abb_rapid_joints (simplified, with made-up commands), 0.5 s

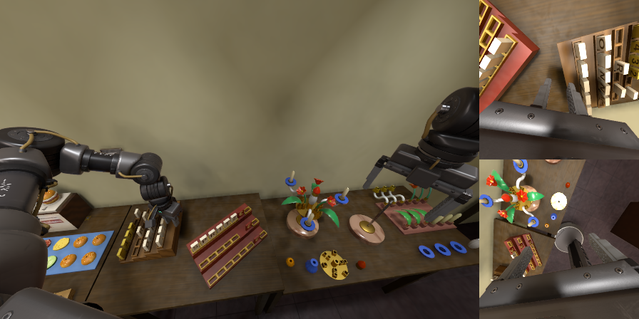R joints 142 37 -128 118 -69 34 -159, 450 -290 467, 0 0 -100, -59 -80 0, 110. L joints 95 54 -123 117 -63 -10 -36, 419 371 162, 0 0 -100, 10 99 0, 31. Torso joints 917. Camera 134 20 775, 76 17 -62, 22 -97 0
T_ROB_R: MoveAbsJ [142.2,36.9,-127.6,118.4,-68.8,33.9,-159.3], v10, fine, tool0;
T_ROB_R: g_MoveTo 110.0;
T_ROB_L: MoveAbsJ [95.0,53.6,-122.8,116.8,-62.6,-10.0,-36.1], v10, fine, tool0;
T_ROB_L: g_MoveTo 31.2;
Set_torso [917.3];

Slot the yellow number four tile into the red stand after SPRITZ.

T_ROB_R: MoveAbsJ [142.3,36.9,-127.6,118.3,-68.8,34.0,-159.4], v10, fine, tool0;
T_ROB_L: MoveAbsJ [92.3,72.6,-121.5,112.7,-62.6,-10.2,-40.2], v300, fine, tool0;
Set_torso [916.3];
